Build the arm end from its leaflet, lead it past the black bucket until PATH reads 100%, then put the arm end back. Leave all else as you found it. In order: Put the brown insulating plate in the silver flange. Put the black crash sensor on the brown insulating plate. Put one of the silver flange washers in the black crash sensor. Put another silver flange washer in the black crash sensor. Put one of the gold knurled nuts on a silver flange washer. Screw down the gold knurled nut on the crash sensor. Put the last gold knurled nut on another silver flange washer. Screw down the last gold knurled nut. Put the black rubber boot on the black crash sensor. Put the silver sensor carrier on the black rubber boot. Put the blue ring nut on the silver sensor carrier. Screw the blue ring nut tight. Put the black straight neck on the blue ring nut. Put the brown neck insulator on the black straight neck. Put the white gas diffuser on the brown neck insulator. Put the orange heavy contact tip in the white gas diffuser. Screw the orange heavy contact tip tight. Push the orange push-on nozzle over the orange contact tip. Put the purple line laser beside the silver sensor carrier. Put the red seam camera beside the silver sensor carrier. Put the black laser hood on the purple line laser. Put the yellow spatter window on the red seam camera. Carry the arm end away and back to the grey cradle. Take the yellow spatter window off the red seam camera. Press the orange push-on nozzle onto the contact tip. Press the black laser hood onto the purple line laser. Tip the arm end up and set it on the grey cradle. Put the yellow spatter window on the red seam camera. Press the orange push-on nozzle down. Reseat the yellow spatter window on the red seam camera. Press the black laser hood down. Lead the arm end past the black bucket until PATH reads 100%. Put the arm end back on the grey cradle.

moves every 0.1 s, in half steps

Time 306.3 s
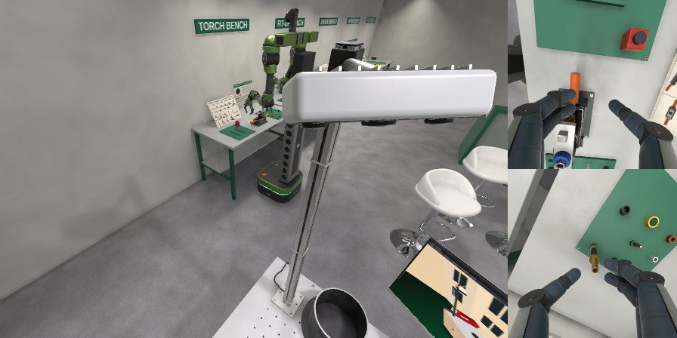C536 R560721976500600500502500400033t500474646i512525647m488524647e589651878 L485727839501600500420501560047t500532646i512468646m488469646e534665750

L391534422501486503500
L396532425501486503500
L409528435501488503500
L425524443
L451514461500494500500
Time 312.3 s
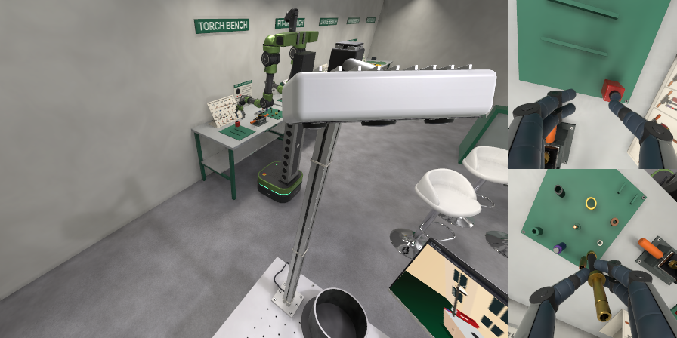C536 R543716929500600498501498400005t500489644i512511646m488512646e596664844 L462734824501600500414501552047t500532646i512468646m488469646e533665749

R454454363497500501500
R454454363t500516493m500484493
R455454364496500499500
R455454364
R454454366496500499500
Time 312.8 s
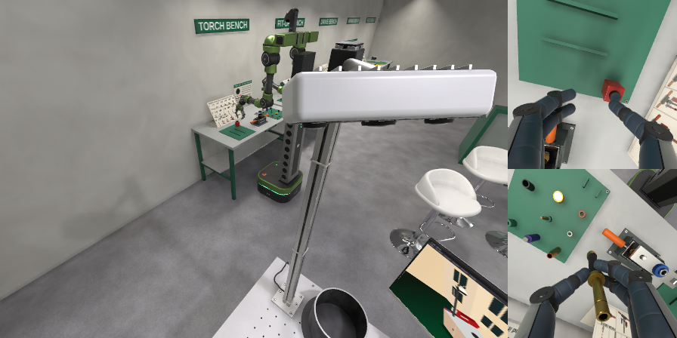C536 R534707904500600498501498400005t500489644i512511646m488512646e601665835 L462734824501600500414501552047t500532646i512468646m488469646e533665749

R454454363
R454454363t500515493i500486494m500485493
R454458363496500499500
R454466366t500514494i500487495
R457476373
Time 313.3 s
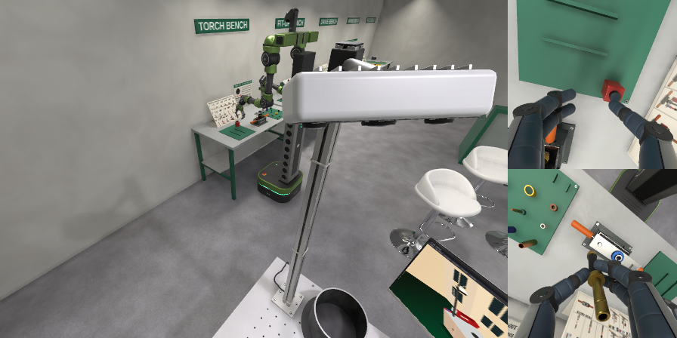C536 R525699879500600496501496400005t500489644i512511646m488512646e603665832 L462734824501600500414501552047t500532646i512468646m488469646e533665749

R464494397
R475510424497500501500
R484518453t500513494i500488495m500487494
R491516472
R494510484t500513495i500489495
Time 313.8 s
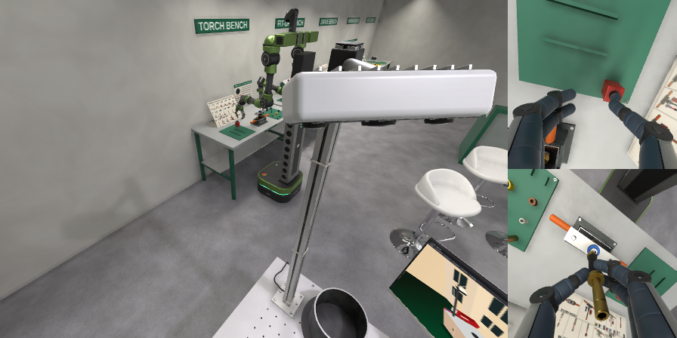C536 R520700864500600495501495400005t500489644i512511646m488512646e602665832 L462734824501600500414501552047t500532646i512468646m488469646e533665749

R497506491t500512495
R499502494
hold
Rm500488495
hold
Rt500512495
Ri500490495
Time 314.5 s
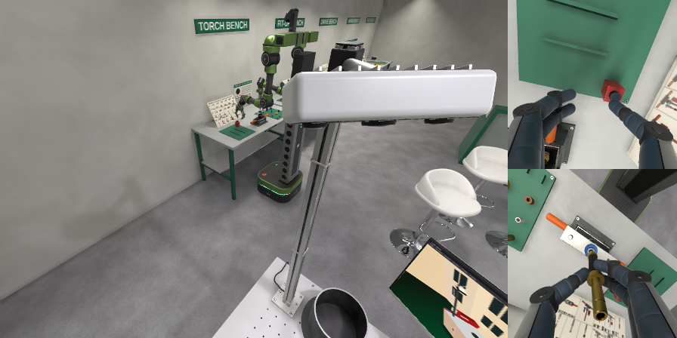C536 R519701863500600495501495400005t500489644i512511646m488511646e602665832 L462734824501600500414501552047t500532646i512468646m488469646e533665749

hold
hold
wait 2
R503498499
R504500501
hold
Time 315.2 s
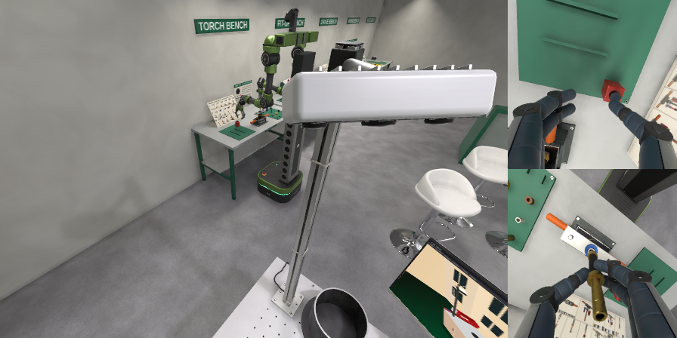C536 R520701863500600495501495400005t500489644i512511646m488511646e602665832 L462734824501600500414501552047t500532646i512468646m488469646e533665749

hold
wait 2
R501508498
R501518498502500501500
R503522499
R503520499
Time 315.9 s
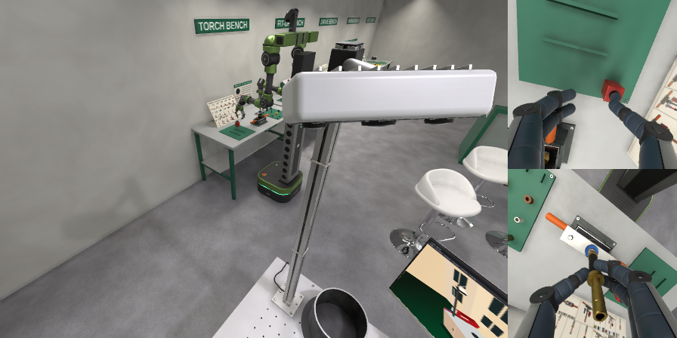C536 R520703863500600495501495400005t500489644i512511646m488511646e603665831 L462734824501600500414501552047t500532646i512468646m488469646e533665749

R503518499502500501500
R501514498
R501510498
Ri500489496m500487494
hold
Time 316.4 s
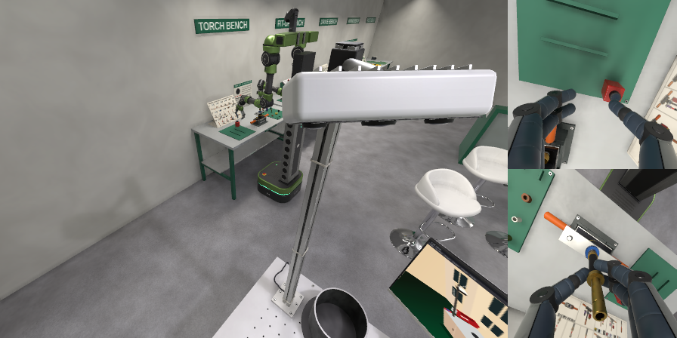C536 R520706863500600496501496400005t500489644i512511646m488511646e603665831 L462734824501600500414501552047t500532646i512468646m488469646e533665749

hold
hold
R503500499
R503508499
R503516499
R501518498
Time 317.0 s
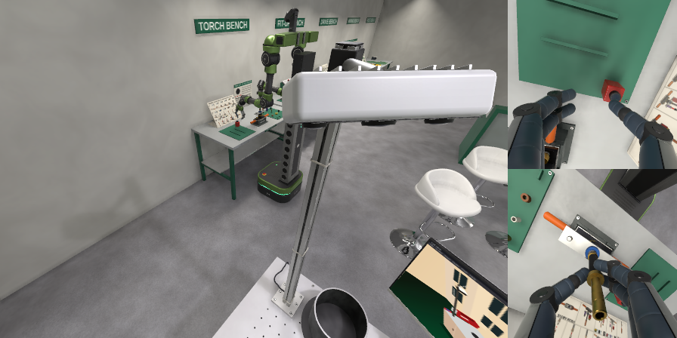C536 R520707863500600496501496400005t500489644i512511646m488511646e604665831 L462734824501600500414501552047t500532646i512468646m488469646e533665749

R501516498
R501514498t500511496i500490496m500488495
R503516499
R503516499
hold
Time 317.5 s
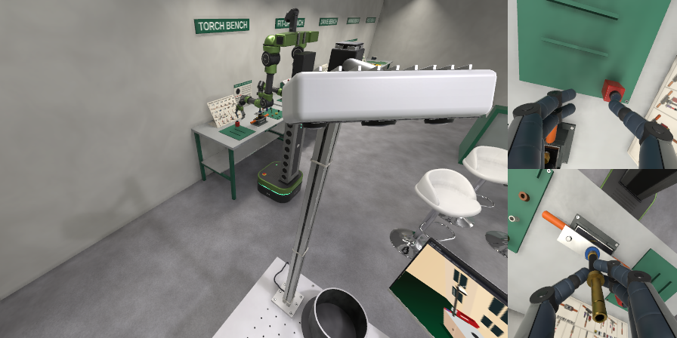C536 R520709863499600496501496400005t500489644i512510646m488511645e604665831 L463734823501600500414500552047t500532646i512468646m488469646e533665749

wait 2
R503510499t500512495m500488495
R503506499
R503502499
R503500499
R503496499
R503494499
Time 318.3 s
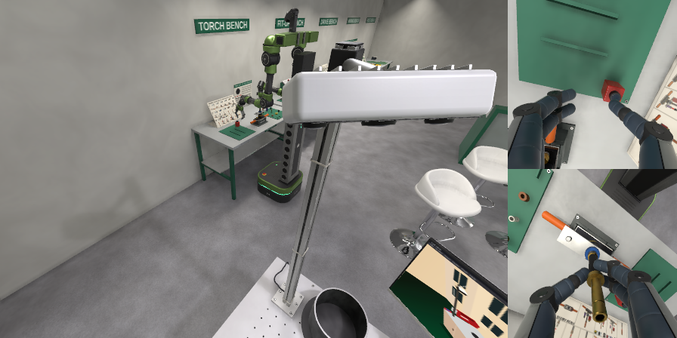C536 R520709863499600496501496400005t500489644i512510646m488511645e604665831 L462734824501600500414501552047t500532646i512468646m488469646e533665749

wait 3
Rt500506498i500495498m500494498
Rt500501500i500499500m500499500
Rt500499500i500501500m500501500
Rt500497500i500503500m500503500
Rt500496499i500504499m500504499
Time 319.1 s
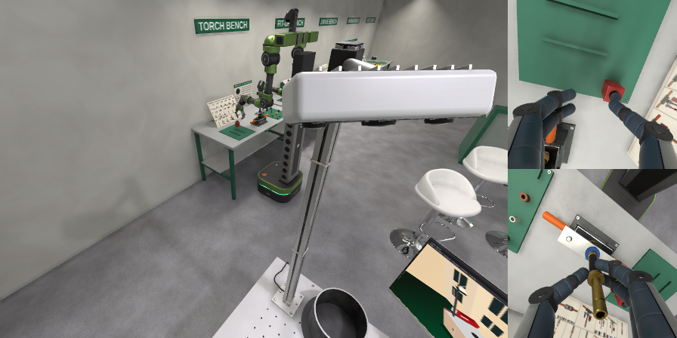C536 R520708863499600496501496400010t500486645i512513647m488514646e604665831 L462734824501600500414501552047t500532646i512468646m488469646e533665749

Rt500491500i500509500m500508500
Rt500490500i500513499m500512500
Ri500510500m500509501
Rt500495500i500505500m500504500
Rt500498501
hold
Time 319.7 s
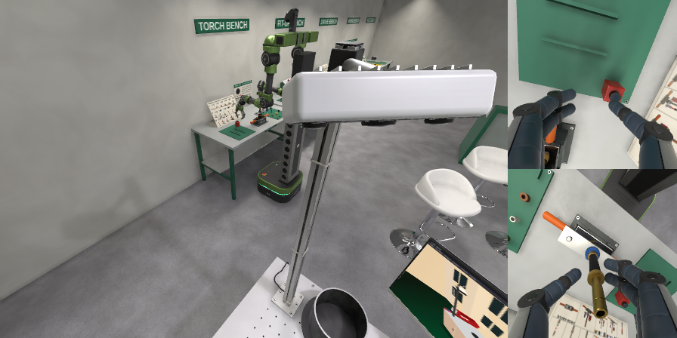C536 R520708863499600496501496400032t500475646i512525646m488524646e604665831 L462734824501600500414501552047t500532646i512468646m488469646e533665749

hold
Rm500500501
hold
R501482498
R501448498
R501408498t500497500i500502501m500502500
R503376499
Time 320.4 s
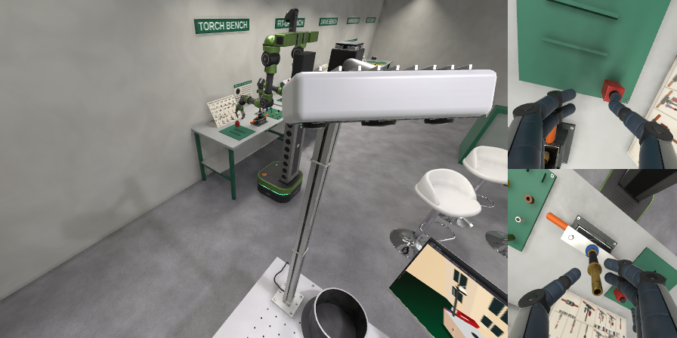C536 R520700863499600496501496400034t500474646i512525647m488525647e603665831 L462734824501600500414501552047t500532646i512468646m488469646e533665749

R512380511t500498500
R530412531i500501500
R547468552501500498500
R561528567
R567574576503500499500
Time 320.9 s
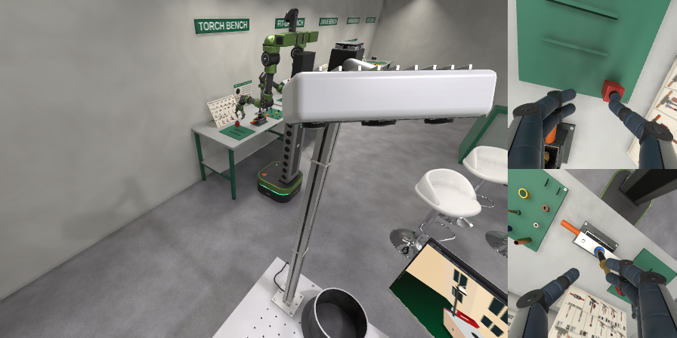C536 R526690871500600496501496400037t500472646i512527647m488526647e602665832 L462734824501600500414501552047t500532646i512468646m488469646e533665749

R568600577
R568614577
R568618574504500501500
R568620574
R568620574
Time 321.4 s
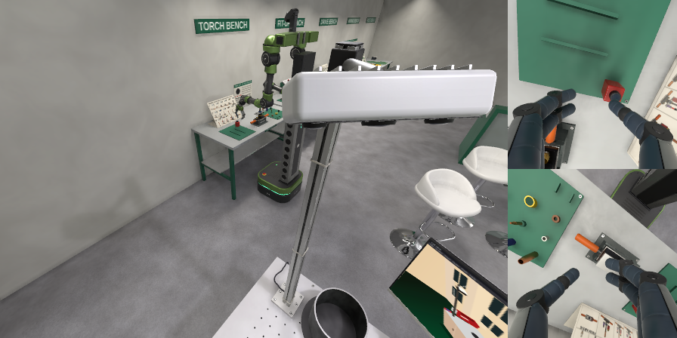C536 R538711886500600497501497400037t500472646i512527647m488526647e613665827 L462734824501600500414501552047t500532646i512468646m488469646e533665749

R567620576
R568620574
R567620576504500501500
R567620576
R565618574
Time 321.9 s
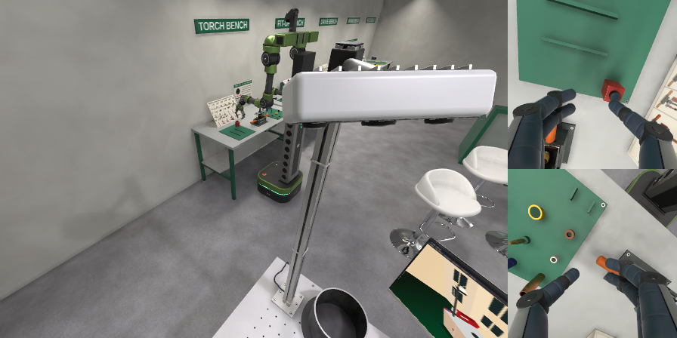C536 R551734900500600498501498400037t500472646i512527647m488526647e613665824 L462734824501600500414500552047t500532646i512468646m488469646e533665749

R565614572
R558602564
R547582552
R534560538
R525540524
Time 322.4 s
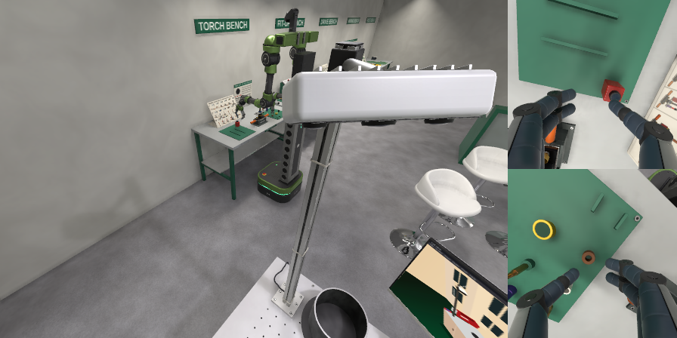C536 R560752911500600498501498400037t500472646i512527647m488526647e608665828 L462734824501600500414501552047t500532646i512468646m488469646e533665749

R514524515503500499500
R510512507
R505506503
hold
hold
hold
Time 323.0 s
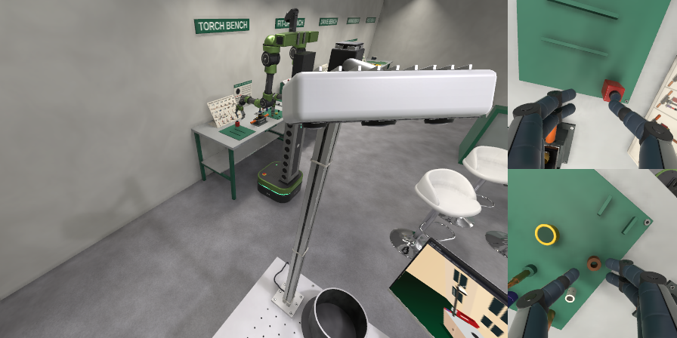C536 R562754913500600499501499400037t500472646i512527647m488526647e607665829 L462734824501600500414501552047t500532646i512468646m488469646e533665749

hold
hold
R502518497
R501534496502500501500
R501544496
R501540498
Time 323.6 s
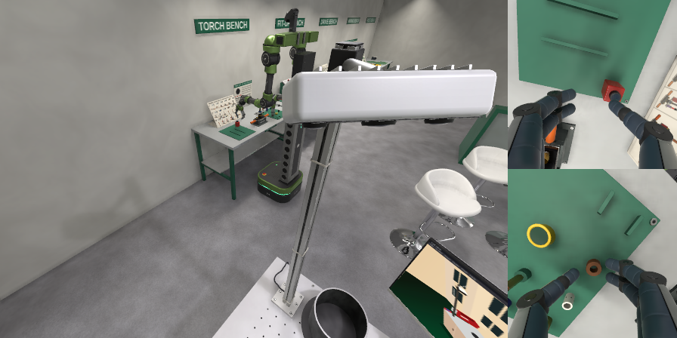C536 R562759913500600500501500400037t500472646i512527647m488526647e606665830 L462734824501600500414501552047t500532646i512468646m488469646e533665749

R501526498
R501514498
hold
Rt500505500i500495500m500495500
Rt500513500i500487500m500487500
